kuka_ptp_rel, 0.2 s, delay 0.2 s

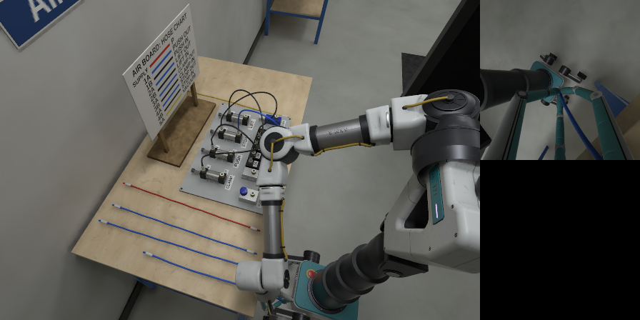R joints 67 -4 -119 93 88 -63 96, 239 167 773, -39 -2 -92, 92 2 -39, 5, tips 0 -7 200, 7 4 200, -9 6 200. Torso joints 496. Base. Camera 330 331 1841, 18 -53 -83, -95 -31 -1

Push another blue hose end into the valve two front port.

PTP_REL {A1 0.91, A2 0.10, A3 -0.09, A4 1.59, A5 -0.91, A6 -0.08, A7 1.22}
GRIP(0.0)
SET_thumb({thumb_x 0.0, thumb_y 1.4, thumb_z -0.7})
SET_index({index_x -1.7, index_y -1.1, index_z -0.7})
SET_middle({middle_x 1.2, middle_y -1.1, middle_z -1.2})
